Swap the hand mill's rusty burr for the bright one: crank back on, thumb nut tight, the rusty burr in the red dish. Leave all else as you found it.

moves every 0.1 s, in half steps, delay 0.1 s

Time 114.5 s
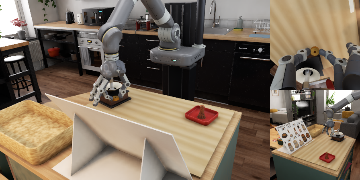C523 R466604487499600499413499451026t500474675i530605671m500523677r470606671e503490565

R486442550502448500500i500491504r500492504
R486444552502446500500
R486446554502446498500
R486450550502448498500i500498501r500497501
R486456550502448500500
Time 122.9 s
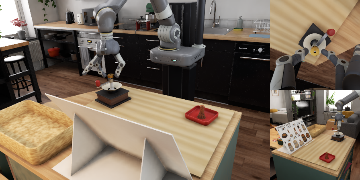C523 R459588514499600500400499504042t500466676i530624657m500531678r470625657e513475584

R500500500500398500500
R500500500500398500500e478502515
R500500500500398500500
R498500500500398500500
R500500500500396500500
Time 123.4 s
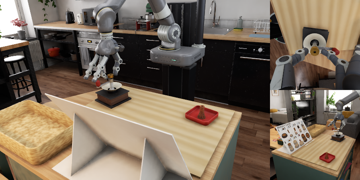C523 R459588514500600499442499419042t500466676i530624657m500531678r470625657e508475588

R500500500500396500500
R500500502502398500500
R500500500502398500500
R500500500500398500500
R500502500500398500500
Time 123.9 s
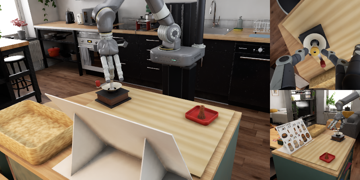C523 R459588514501600500537499407042t500466676i530624657m500531678r470625657e504476591

R500502502500396500500e475510515
R500500500500396500500
R498500500500398500500
R500500500500398500500
R500500500500396500500
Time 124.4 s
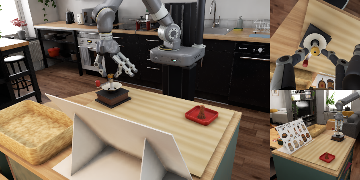C523 R459589514501600500598499480042t500466676i530624657m500531678r470625657e498478595

R500500500500400500500
R500500500500416500500
R500500500500434500500
R500500500500462500500
R500500500
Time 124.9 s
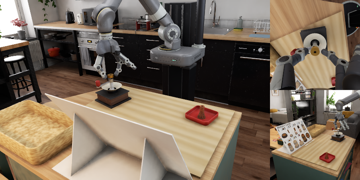C523 R459588514501600500583499556042t500466676i530624657m500531678r470625657e493480598

hold
hold
R500500500500502500500t500504500m500496500
R500500500500504500500t500511500m500489500
Rt500511500m500489500
